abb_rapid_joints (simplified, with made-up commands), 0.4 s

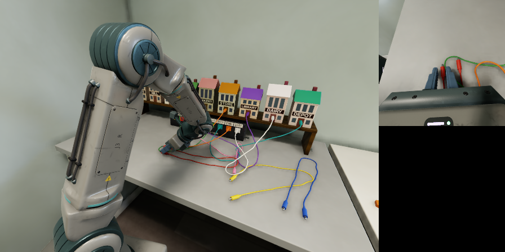R joints 38 16 13 120 46 64 -130, 463 -26 30, 16 69 -70, 97 -23 0, 18. Torso joints 309. Base. Camera -112 -253 430, 88 19 -43, 21 -98 1
MoveAbsJ [37.9,16.3,13.4,120.5,46.1,63.9,-130.2], v10, fine, tool0;
g_MoveTo 18.2;
Set_torso [309.2];
Set_base [0.0,0.0,0.0];

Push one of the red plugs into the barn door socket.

MoveAbsJ [37.7,17.5,13.6,121.2,46.6,62.3,-131.4], v30, fine, tool0;
